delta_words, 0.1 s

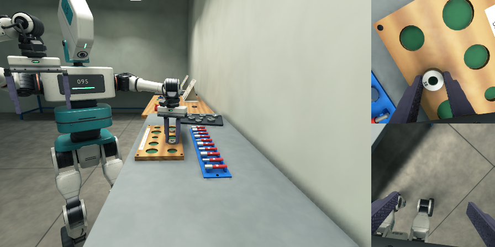R -483 141 631, 0 100 0, -81 0 -58, 128. L -56 331 824, 0 100 0, -97 0 25, 39. Base. Camera 367, 1 29 96, 100 -2 0

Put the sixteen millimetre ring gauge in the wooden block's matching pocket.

R right 0 L down 1 tipaway 0 open 10
